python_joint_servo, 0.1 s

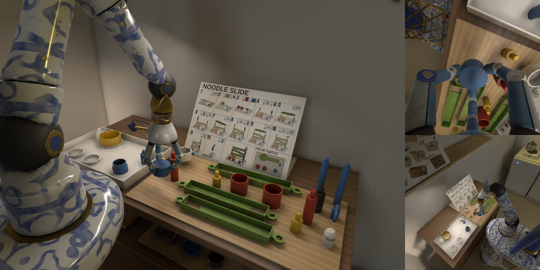R joints -21 25 -33 131 31 34 -26, 384 -29 109, -4 7 -100, 98 -19 -5, 47, tips 0 -31 145, 28 16 146, -28 16 146. Torso joints 571. Base. Camera -151 -484 554, 78 45 -44, 50 -87 0
arm.servo_j([-0.374, 0.438, -0.578, 2.293, 0.546, 0.599, -0.448])
arm.gripper.move(0.047)
arm.move_thumb(0.000, -0.031, 0.145)
arm.move_index(0.028, 0.016, 0.146)
arm.move_middle(-0.028, 0.016, 0.146)
torso.move(0.571)
base.move(0.000, 0.000, 0.000)

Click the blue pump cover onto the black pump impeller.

arm.servo_j([-0.477, 0.438, -0.531, 2.285, 0.572, 0.600, -0.324])
arm.gripper.move(0.033)
arm.move_thumb(0.000, -0.003, 0.132)
arm.move_index(-0.006, -0.003, 0.126)
arm.move_middle(0.007, -0.005, 0.126)
